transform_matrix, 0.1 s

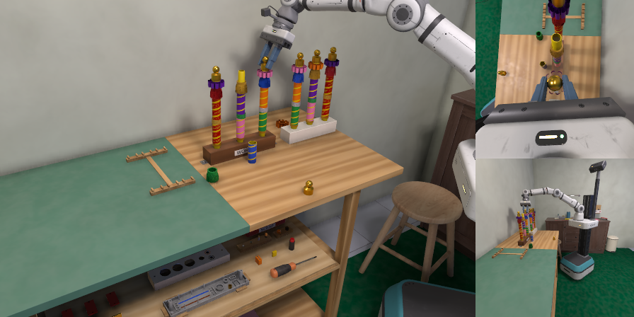R 799 -168 1096, 29 40 -87, 81 -59 0, 29. Base. Camera 498 1214 1547, 24 -83 -50, -96 -28 1
matrix: 0.507 0.810 0.294 0.799 0.703 -0.586 0.403 -0.168 0.499 0.002 -0.867 1.096; gripper: 0.029
base: 0.000 0.000 0.000

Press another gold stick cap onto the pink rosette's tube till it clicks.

matrix: 0.507 0.810 0.294 0.799 0.703 -0.586 0.403 -0.168 0.499 0.002 -0.867 1.093; gripper: 0.021
